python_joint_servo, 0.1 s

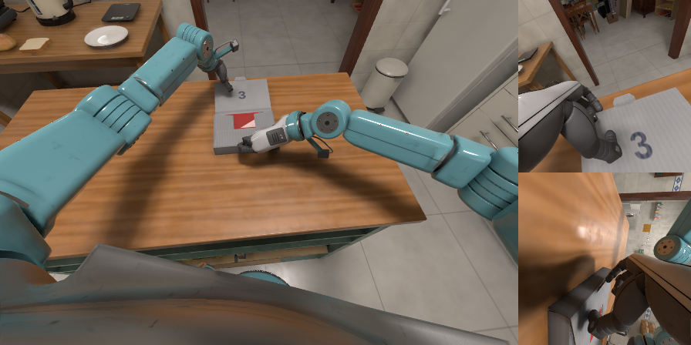R joints 77 20 -86 91 94 -32 -92, 502 100 40, 57 48 -67, -65 76 0, 39, tips 15 10 116, 15 85 118, 6 43 74. L joints 73 18 -44 44 37 -61 53, 736 242 24, 7 -36 -93, -86 -49 13, 26, tips 16 -18 107, 16 -75 107, 6 -44 75. Torso joints 264. Base. Camera 152 14 462, 50 11 -86, 20 -98 0
right.servo_j([1.339, 0.357, -1.503, 1.586, 1.638, -0.557, -1.606])
right.gripper.move(0.039)
right.move_thumb(0.015, 0.010, 0.116)
right.move_index(0.015, 0.085, 0.118)
right.move_middle(0.006, 0.043, 0.074)
left.servo_j([1.273, 0.321, -0.761, 0.773, 0.641, -1.066, 0.927])
left.gripper.move(0.026)
left.move_thumb(0.016, -0.018, 0.107)
left.move_index(0.016, -0.075, 0.107)
left.move_middle(0.006, -0.044, 0.075)
torso.move(0.264)
base.move(0.000, 0.000, 0.000)

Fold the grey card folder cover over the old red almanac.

right.servo_j([1.330, 0.353, -1.502, 1.579, 1.649, -0.559, -1.619])
right.gripper.move(0.040)
right.move_thumb(0.017, 0.009, 0.116)
right.move_index(0.015, 0.086, 0.118)
left.servo_j([1.296, 0.345, -0.795, 0.813, 0.694, -1.117, 0.944])
left.gripper.move(0.024)
left.move_index(0.017, -0.071, 0.107)
torso.move(0.265)
